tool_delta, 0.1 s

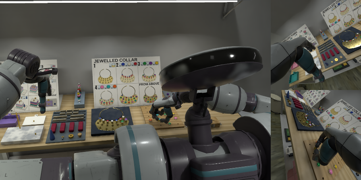R 142 759 1069, -6 100 4, -82 -8 57, 0, tips 24 42 133, 27 70 136, 9 54 84. L -380 543 902, 0 100 0, 18 0 -98, 119, tips 21 14 152, 30 -130 154, 6 -130 154. Base. Camera 795, 1 47 88, 100 -2 0

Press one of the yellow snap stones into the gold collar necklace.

R526536488500500500500t501508497i502492496m500500497 L499500500500500500500 B500500500
